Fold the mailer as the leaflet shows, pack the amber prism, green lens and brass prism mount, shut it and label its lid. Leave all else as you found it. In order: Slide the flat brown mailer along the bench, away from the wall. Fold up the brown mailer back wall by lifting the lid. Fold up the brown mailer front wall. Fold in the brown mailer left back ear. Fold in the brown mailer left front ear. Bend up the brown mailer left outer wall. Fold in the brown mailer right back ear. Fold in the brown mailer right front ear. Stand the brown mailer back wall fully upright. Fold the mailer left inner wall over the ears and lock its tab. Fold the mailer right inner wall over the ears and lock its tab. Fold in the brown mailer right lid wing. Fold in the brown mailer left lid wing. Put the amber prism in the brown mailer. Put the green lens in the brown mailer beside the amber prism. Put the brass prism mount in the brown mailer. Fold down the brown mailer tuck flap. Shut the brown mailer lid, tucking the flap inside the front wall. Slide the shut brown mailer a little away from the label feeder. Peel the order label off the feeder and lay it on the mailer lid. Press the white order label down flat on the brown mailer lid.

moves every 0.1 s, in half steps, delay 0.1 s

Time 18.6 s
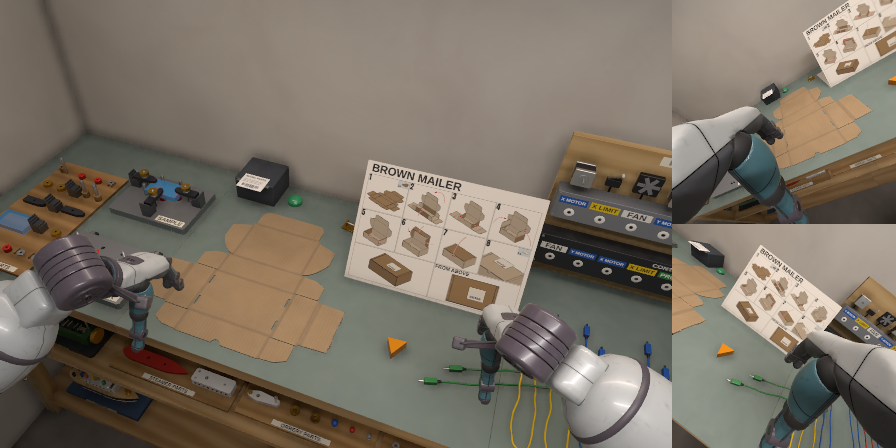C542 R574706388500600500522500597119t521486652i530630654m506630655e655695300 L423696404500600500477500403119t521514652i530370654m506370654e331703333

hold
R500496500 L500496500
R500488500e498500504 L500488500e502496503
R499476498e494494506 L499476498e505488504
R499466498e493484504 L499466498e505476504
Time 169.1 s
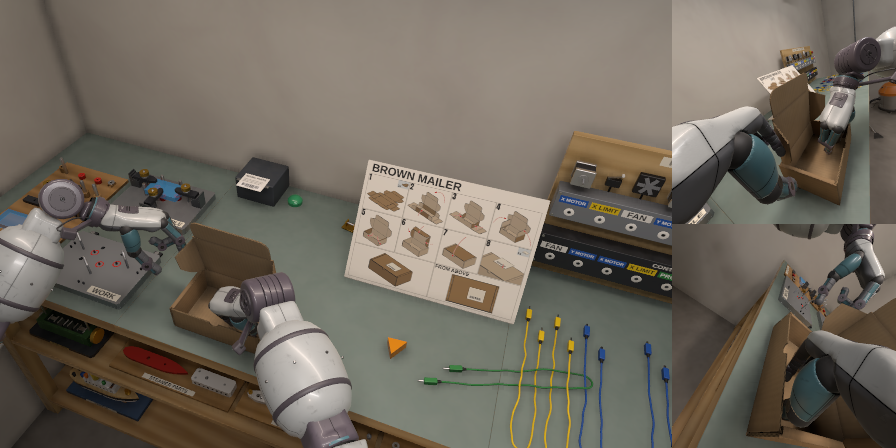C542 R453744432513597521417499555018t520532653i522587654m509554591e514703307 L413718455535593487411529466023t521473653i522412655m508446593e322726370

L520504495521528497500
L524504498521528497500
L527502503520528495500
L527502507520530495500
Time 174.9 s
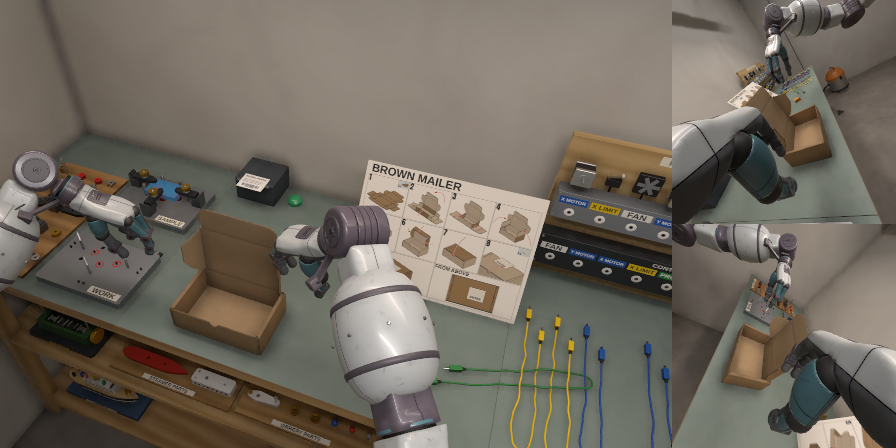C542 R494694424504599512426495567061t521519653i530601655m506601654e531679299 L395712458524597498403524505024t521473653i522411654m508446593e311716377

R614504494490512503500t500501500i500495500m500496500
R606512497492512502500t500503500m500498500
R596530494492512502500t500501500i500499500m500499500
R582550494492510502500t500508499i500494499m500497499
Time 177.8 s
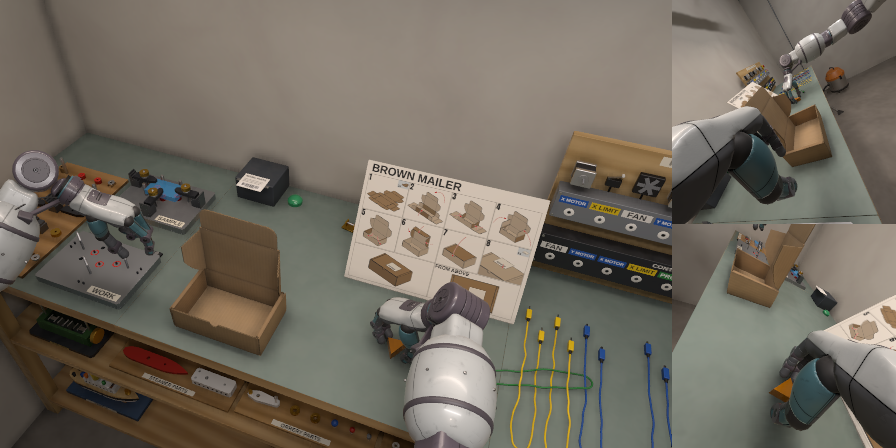C542 R538744422500600500437500577044t521526653i530590654m506590655e527691298 L395712458524597498403524505024t521473653i522411654m508446593e311716377

Ri500496500m500495500
Rt500503500i500496500m500495500
Rt500503500i500496500m500495500
Rt500504500i500496500m500495500
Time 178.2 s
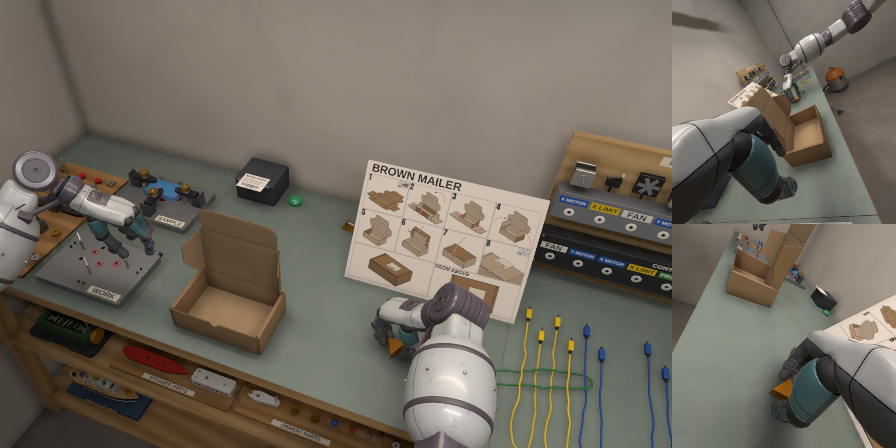C542 R538744422500600500437500577035t521529653i530586654m506584655e527691298 L395712458524597498403524505024t521473653i522411654m508446593e311716377

Rt500504500i500496500m500495500
Rt500504500i500496500m500495500
Rt500504500i500496500m500495500
Rt500504500i500496500m500494500
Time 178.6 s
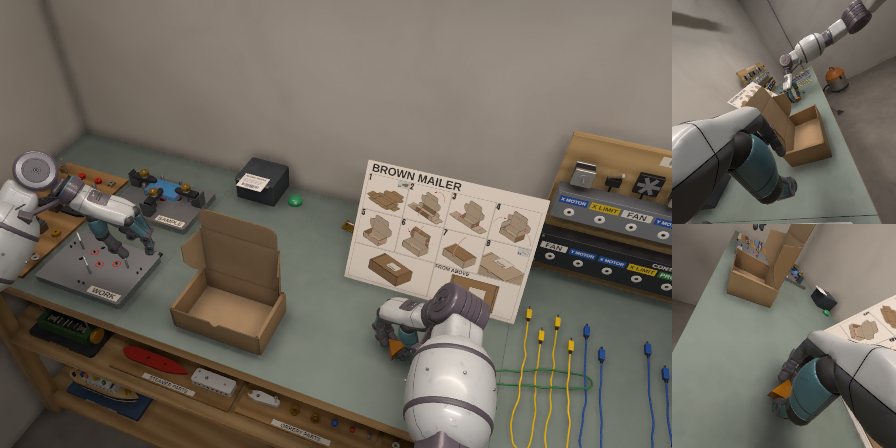C542 R538744422500600500437500577025t522533653i530581654m506578655e527691298 L395712458524597498403524505024t521473653i522411654m508446593e311716377

Rt500499500i500496500m500499499
Rt500503499i500499500m500499499
Rt500509498i500497499m500498498
Rt501514497i500495498m500496499
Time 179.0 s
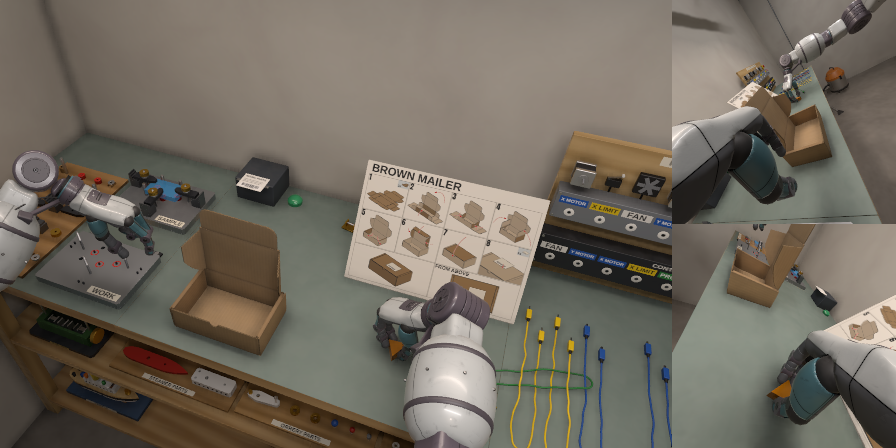C542 R538744422500600500437500577023t522534653i530578655m506576655e527691298 L395712458524597498403524505024t521473653i522411654m508446593e311716377

Rt500510498
Rm500495499
hold
R500498500
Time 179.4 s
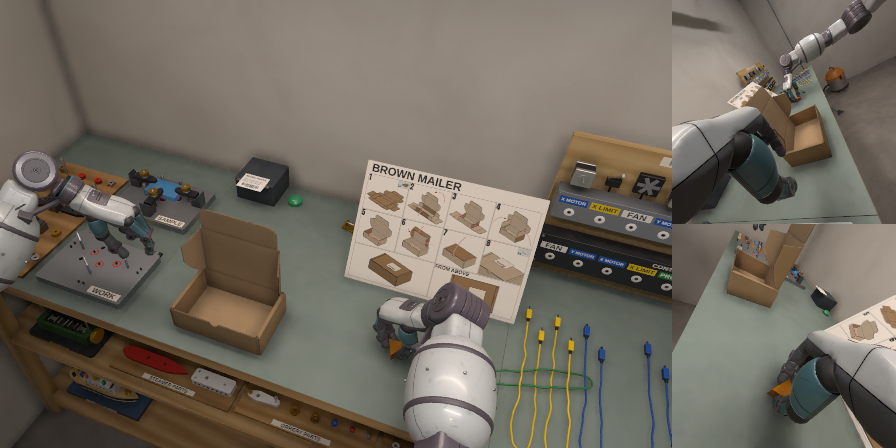C542 R538744422500600500437500577020t522536653i530577654m505576655e527691298 L395712458524597498403524505024t521473653i522411654m508446593e311716377

R500488500m501495498
R500474500
R500454500
R500440500e515472498
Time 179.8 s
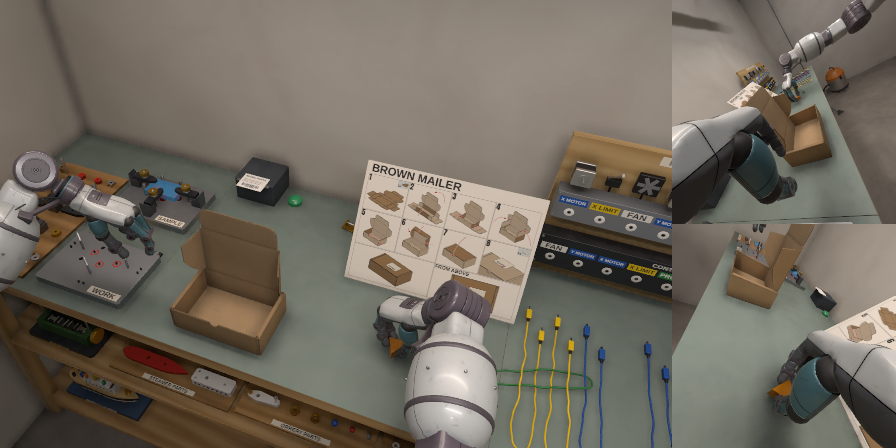C542 R538741422500600500437500577020t522536653i530577654m506576655e528689297 L395712458524597498403524505024t521473653i522411654m508446593e311716377

R500432500
R502436499
R498458501
hold
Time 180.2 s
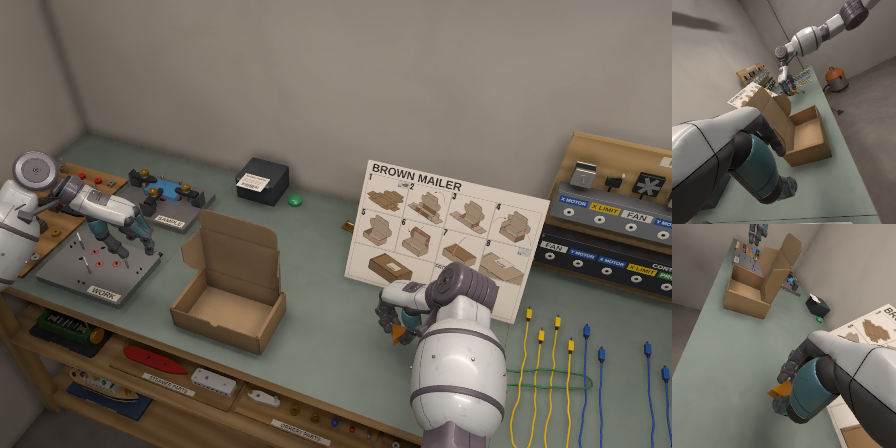C542 R538727422500600500437500577020t522536653i530577654m506576655e530684297 L394712458524597498403524505024t521473653i522411654m508446593e311716377

hold
L500500500
R498492501
R487454501500502500500
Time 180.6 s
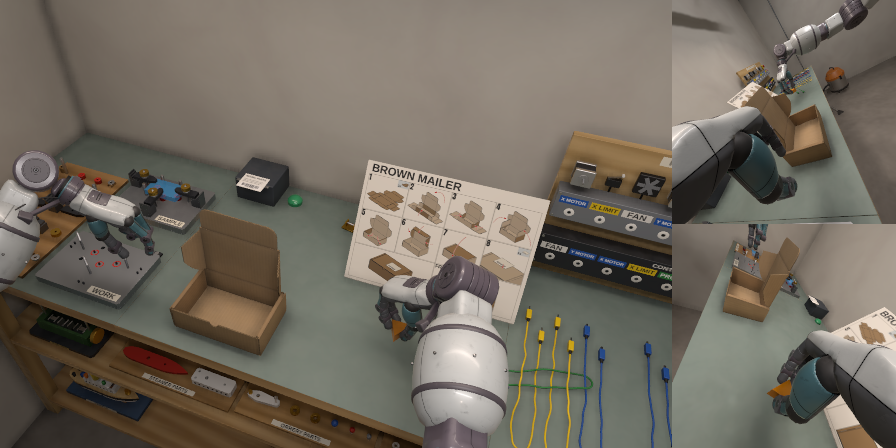C542 R538727422500600500437500577020t522536653i530577654m506576655e530684297 L395712458524597498403524505024t521473653i522411654m508446593e311716377

R471412503
R463388503500502500500t499509498
R460394502e510460506
R451410503500502500500e508464507
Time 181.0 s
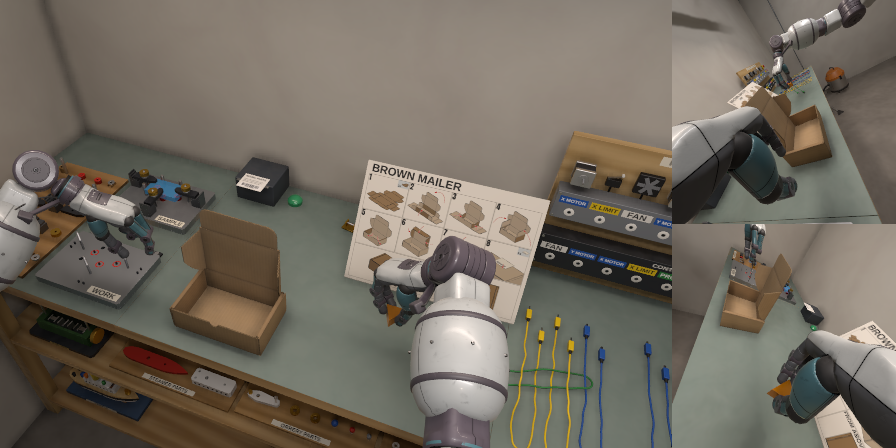C542 R532709422500600500438500578020t522536653i530577654m506576655e532677298 L394712458524597498403524505024t521473653i522411654m508446593e311716377

R438428505500504500500t500510498i500495499m500494498
R421452506498504501500t500511497
R405470508498506501500t500512496i499494498m500493497
R392488509500506500500t500513496
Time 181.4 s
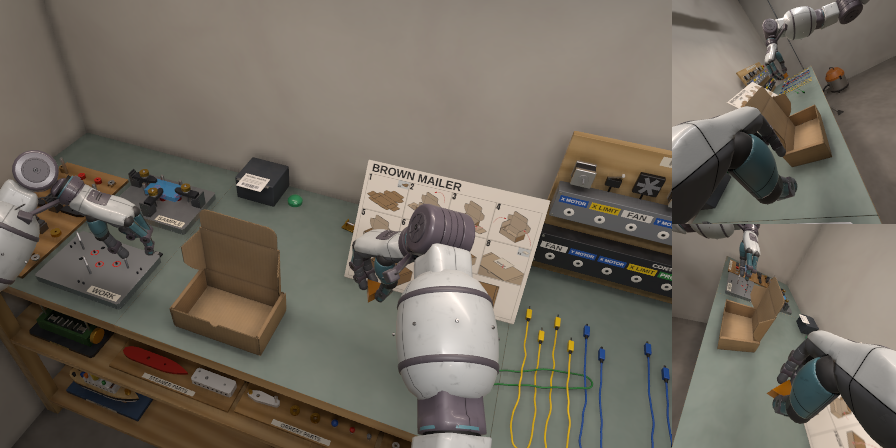C542 R518695423501600499440501580019t522537653i530577654m505576655e532675300 L395712458524597498403524505024t521473653i522411654m508446593e311716377

R388496509501506502500t500512497m501493497e492512509
R385500508501506502500
R385500508501506502500
R383502509501506502500
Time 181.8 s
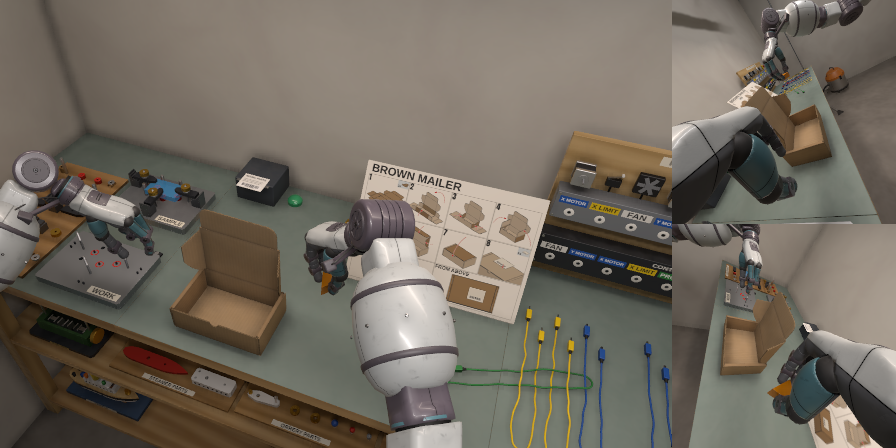C542 R494694425501600500444501583019t522537653i530577654m505575655e529678303 L394712458524597498403524505024t521473653i522411654m508446593e311716377

R385504508500506500500
R394516508500506500500
R404530506501506502500e477518525
R418554506
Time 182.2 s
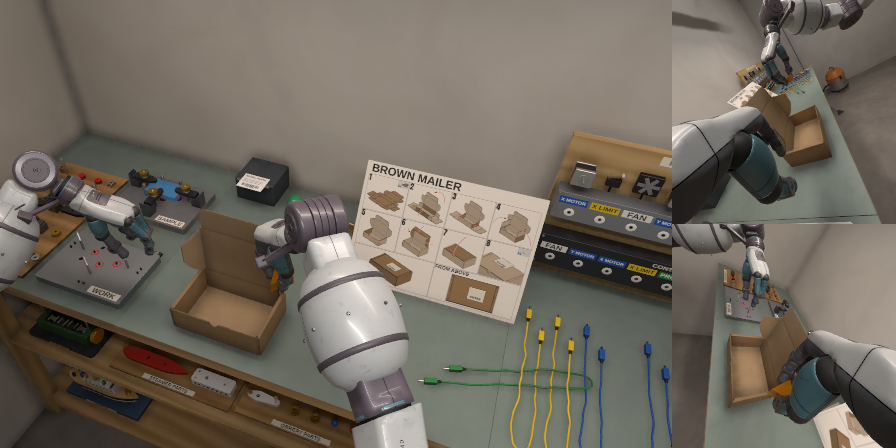C542 R471697427501600500448501585019t522537653i530577654m506575655e524681309 L394712458524597498403524505024t521473653i522411654m508446593e311716377

R427572505501502502500
R436590505500502500500t499510497i500496499m501494497
R445592504500504500500t499508498i500497500m501495498
R466560501
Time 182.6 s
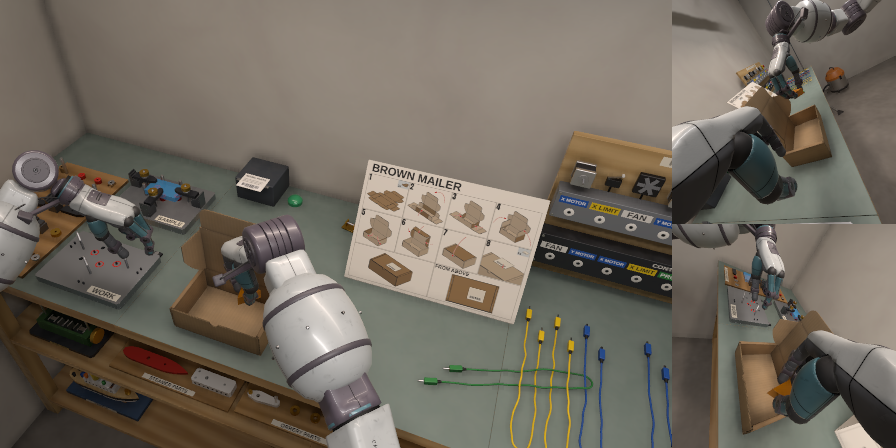C542 R455712428500600499450501586019t522537653i530577654m506576655e519691310 L395712458524597498403524505024t521473653i522411654m508446593e311716377

R488522500t499509498i500496499m500494498
Rt499510497i500495498
hold
R502504503
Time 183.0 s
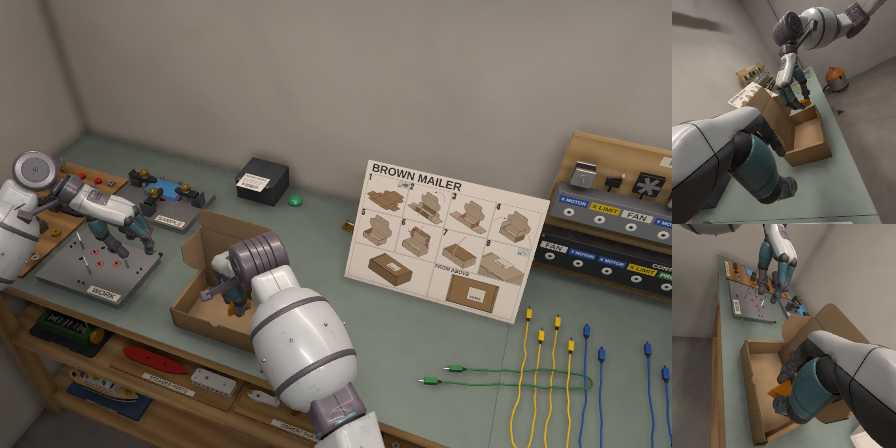C542 R453718428500600500451500587019t522537653i530576654m505576655e518692310 L394712458524597498403524505024t521473653i522411654m508446593e311716377

R507518521
R513534539
R512548537
R509556525t500512498i499495499m501493497e489514504
